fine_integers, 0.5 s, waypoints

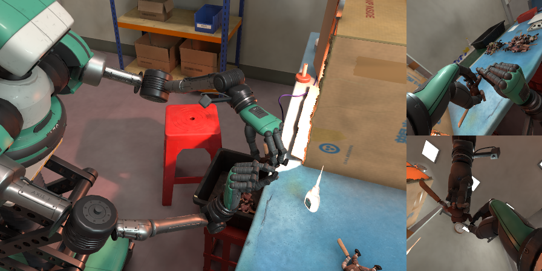R 722 -57 927, 89 -9 45, -44 12 89, 0, tips 15 38 124, 16 57 125, 6 45 62, -10 43 56, -22 42 51. L 709 -5 918, 24 -31 -92, -71 59 -39, 34, tips 15 -22 124, 23 -71 125, 7 -72 125, -10 -43 56, -22 -42 51. Camera 650 -642 1493, -12 77 -63, 99 16 1
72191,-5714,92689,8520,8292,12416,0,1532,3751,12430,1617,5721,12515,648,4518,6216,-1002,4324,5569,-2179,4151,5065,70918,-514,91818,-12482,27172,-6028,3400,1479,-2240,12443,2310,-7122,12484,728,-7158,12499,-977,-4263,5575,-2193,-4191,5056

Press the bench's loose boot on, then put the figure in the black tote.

71560,-4871,92310,8490,8315,12476,43,1619,4737,12081,1771,4723,12173,644,4522,6211,-1016,4351,5555,-2137,4151,5059,70923,-485,91822,-12485,27172,-6027,1927,1674,-5049,11633,2241,-5859,12186,541,-5717,11943,-1018,-4207,5625,-2160,-4191,5057
